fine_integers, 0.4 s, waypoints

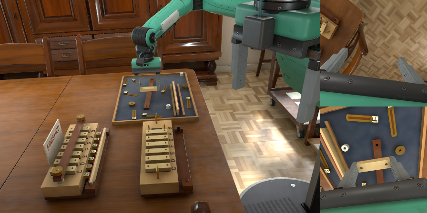R 585 -314 92, 0 0 -100, 99 -16 0, 67. L 484 399 388, 0 0 -100, -33 94 0, 110. Base. Camera 685 733 576, -12 -87 -48, -98 17 -6
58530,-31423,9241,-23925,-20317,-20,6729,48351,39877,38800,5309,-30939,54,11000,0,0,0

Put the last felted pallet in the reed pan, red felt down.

58974,-16844,11580,-23825,-20423,-12,5734,48353,39941,38771,5309,-30939,63,11000,12,-14,-1
